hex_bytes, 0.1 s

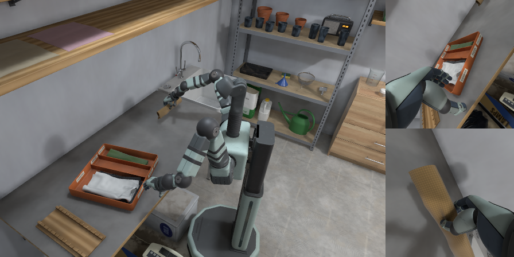R -141 1109 1632, 7 98 16, -91 0 40, 12, tips 13 29 103, 17 54 105, 3 53 105, -11 50 102. L -146 1020 807, -7 99 7, 75 10 -65, 60, tips 12 -3 104, 18 -75 105, 3 -76 105, -11 -76 102. Base. Camera 2039, 2 62 78, 100 -3 0

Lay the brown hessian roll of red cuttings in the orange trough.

800800800800800800FFF80080080080080080080080080080080080080080080080080080041B800800800800800800800800800800800800800800828
